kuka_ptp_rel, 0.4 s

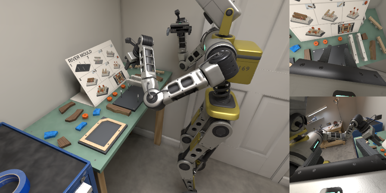R joints 27 21 24 138 -59 94 -4, 259 -137 373, -1 100 -8, 99 0 -12, 110. L joints 55 18 -43 111 -138 98 26, 498 28 205, 50 -33 -80, -55 -84 -1, 41. Torso joints 455. Base. Camera 192 903 614, 20 -81 -55, -97 -25 2

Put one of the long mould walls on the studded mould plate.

R: PTP_REL {A1 0.30, A2 0.13, A3 -0.06, A4 -0.06, A5 0.06, A6 -0.11, A7 0.23}
L: PTP_REL {A1 5.53, A2 -8.85, A3 -18.99, A4 -10.93, A5 -6.98, A6 -3.93, A7 21.67}
SET_torso({t1 -1.3})
